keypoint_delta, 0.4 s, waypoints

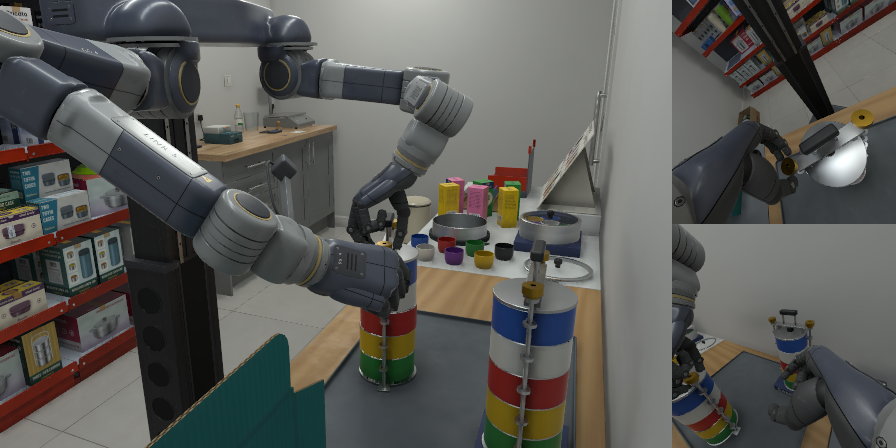R 48 288 656, 20 70 69, 98 -9 -20, 24, tips 15 19 125, 15 74 125, 6 43 74, -10 40 66, -21 39 59. L 72 289 853, 11 99 -2, 98 -11 -19, 29, tips 15 -25 124, 24 -69 126, 6 -69 125, -10 -41 65, -22 -40 59. Base. Camera 575, -1 29 96, 100 2 0

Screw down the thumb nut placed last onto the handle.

R500500501505499499496500500t500500500i500499500m500500500r500500500l500500499 L503488489495499557501501481t500500500i500500500m500500500r500500501l500500501 B500500500
